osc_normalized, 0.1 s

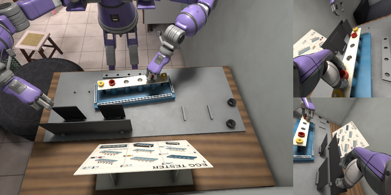R 649 -243 234, 0 0 -100, 53 85 0, 38, tips 15 20 124, 24 73 126, 6 74 125, -10 40 66. L 472 204 139, 0 0 -100, -70 71 -1, 27, tips 15 -25 125, 24 -67 126, 6 -68 126, -10 -40 66. Base. Camera 966 133 797, -49 4 -87, 6 100 1

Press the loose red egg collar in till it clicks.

[0.000, 0.000, 0.000, 0.000, 0.000, 0.000, 0.20, 0.000, 0.000, 0.000, 0.000, 0.000, 0.000, 0.000, 0.000, 0.000, 0.000, 0.000, 0.000, 0.000, 0.000, 0.000, 0.000, 0.000, 0.000, 0.76, 0.000, -0.007, -0.002, 0.000, 0.000, 0.000, 0.000, 0.000, 0.000, 0.000, 0.000, -0.006, 0.000, 0.000, 0.000]
